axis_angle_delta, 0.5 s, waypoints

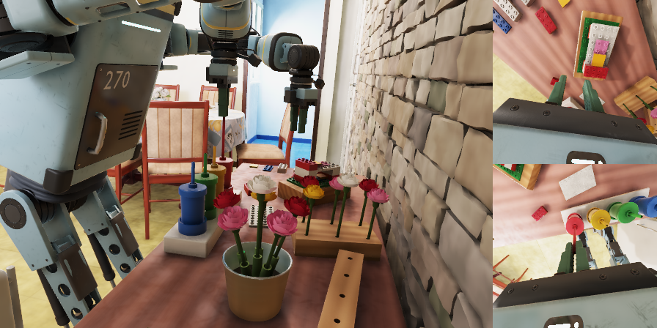R 293 134 267, 0 -1 -100, 1 -100 1, 6. L 478 312 210, 0 1 -100, 62 -79 -1, 32. Base. Camera 549 -764 381, -20 94 -26, 98 22 4

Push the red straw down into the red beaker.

right position: 0.1 -0.1 -5.6; rotation: 0.54 -0.32 0.78 0.1; gripper: 0.7
left position: 0.0 0.0 0.1; rotation: 0.23 -0.97 0.06 0.5
base: 0.0 0.0 0.0
